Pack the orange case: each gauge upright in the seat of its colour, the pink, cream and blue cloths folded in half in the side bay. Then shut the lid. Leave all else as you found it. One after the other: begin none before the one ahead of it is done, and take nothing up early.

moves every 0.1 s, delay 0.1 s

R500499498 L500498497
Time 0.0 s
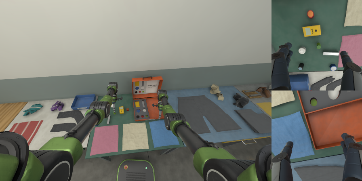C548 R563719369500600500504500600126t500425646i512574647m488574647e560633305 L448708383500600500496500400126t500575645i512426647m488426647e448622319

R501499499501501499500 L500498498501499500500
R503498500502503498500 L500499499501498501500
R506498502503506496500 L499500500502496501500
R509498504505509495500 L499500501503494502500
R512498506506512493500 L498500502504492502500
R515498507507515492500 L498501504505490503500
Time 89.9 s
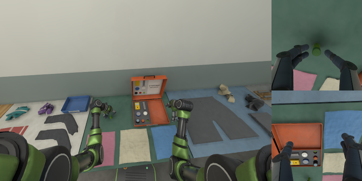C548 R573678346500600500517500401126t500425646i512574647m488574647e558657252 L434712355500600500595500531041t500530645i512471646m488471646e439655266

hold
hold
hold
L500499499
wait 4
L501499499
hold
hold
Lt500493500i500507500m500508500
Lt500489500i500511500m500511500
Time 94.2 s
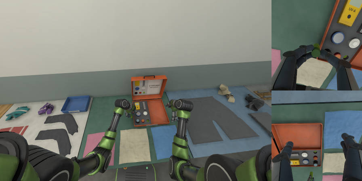C548 R573678346500600500517500401126t500425646i512574647m488574647e558657252 L492697349499600500596501529015t500517645i512484646m488484646e450656262

L550502494
L549502494500501499500
L549503494
L549504494
L549505494
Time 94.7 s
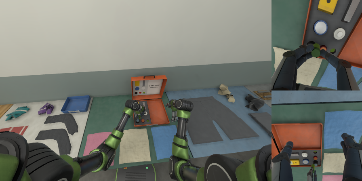C548 R573678346500600500517500401126t500425646i512574647m488574647e558657252 L512698347500600500596500528015t500517645i512484646m488484646e456655266

L545507494
L540508494
L531512495
L523514496
L515515497
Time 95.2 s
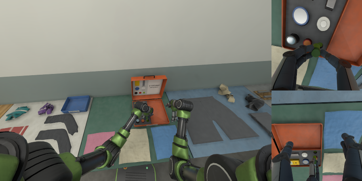C548 R573678346500600500517500401126t500425646i512574647m488574647e557657252 L527703345500600500596500528015t500517645i512484646m488484646e461653269

L510512498
L505508499
hold
hold
hold
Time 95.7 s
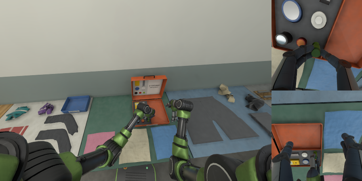C548 R573678346500600500517500401126t500425646i512574647m488574647e558657252 L530706345500600500596500528015t500517645i512484646m488484646e463653270

hold
hold
hold
L498499499
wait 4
L499500499
L499502499
L498504499
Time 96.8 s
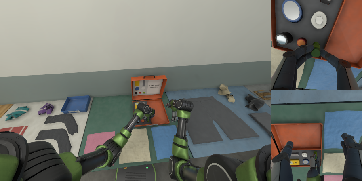C548 R573678346500600500517500401126t500425646i512574647m488574647e558657252 L529706345500600500596500528015t500517645i512484646m488484646e462653269

L498505499
L499505499
L499505499
L499505499
L499505499
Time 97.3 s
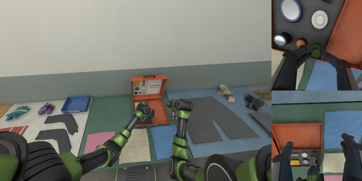C548 R573678346500600500517500401126t500425646i512574647m488574647e558657252 L529708345500600500596500528015t500517645i512484646m488484646e462653269

L499505499
L499505500
L499505500
hold
L500502499
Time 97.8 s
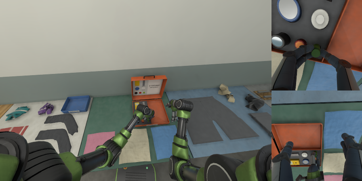C548 R573678346500600500517500401126t500425646i512574647m488574647e558657252 L529711345500600500596500528015t500517645i512484646m488484646e462653269

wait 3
L499501499t500497499i500502500m500503499
Lt500501500i500501500m500501500
Lt500502500i500498500m500498500
Lt500503500i500497500m500497500
Lt500503500i500496500m500496500
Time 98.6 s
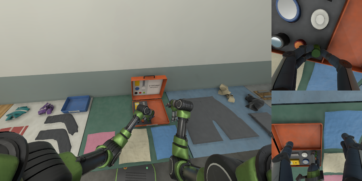C548 R573678346500600500517500401126t500425646i512574647m488574647e558657252 L529711345500600500596500528019t500519645i512483646m488482646e462653270

Lt500505500i500494500m500495500
Lm500495500
Lt500504500
Lt500502501i500498501
hold
hold
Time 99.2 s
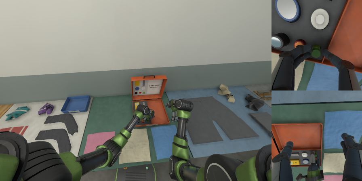C548 R573678346500600500517500401126t500425646i512574647m488574647e558657252 L529711345500600500596500528031t500525646i512476647m488476646e462653269

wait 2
R499497499 L499497499
R499490499e500491501 L499490499e500491501
R499481499e500482501 L499481499e500482501
R499472499e500474502 L500472499e500474501
R499469499e500471502 L500469499e500471501
R499471499e500471501 L499471499e500471501
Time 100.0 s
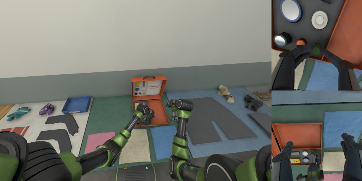C547 R574675347500600500517500401126t500425646i512574647m488574647e558654253 L530708347500600500596500528031t500525646i512476647m488476646e463649271

R499477499e500475500 L499478499e500475501
L499487499
hold
hold
hold
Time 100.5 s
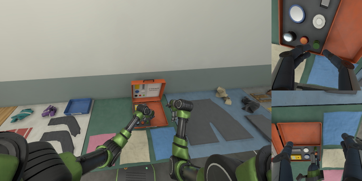C548 R573677348500600500518500402126t500425646i512574647m488574647e558657254 L529711347500600500596500529031t500525646i512476647m488476646e462652271

hold
B500500506
B500500519
R499499499 B500500535
B500500550
B500500561
